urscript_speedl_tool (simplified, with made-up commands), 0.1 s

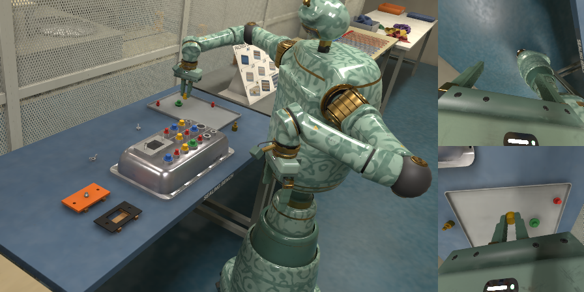R -38 727 1744, 0 100 1, -93 -1 37, 16. L 240 628 928, 0 100 0, -22 0 98, 110. Base. Camera 839, 7 48 87, 99 -15 0

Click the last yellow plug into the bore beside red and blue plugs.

right: speedl(in_tool([0.184, -0.156, -0.065, 0.00, 0.00, 0.00]), a=5)
right: rq_move(254)
left: speedl(in_tool([0.000, 0.000, 0.000, 0.00, 0.00, 0.00]), a=5)
left: rq_move(0)
set_base([0.000, 0.000, 0.00])
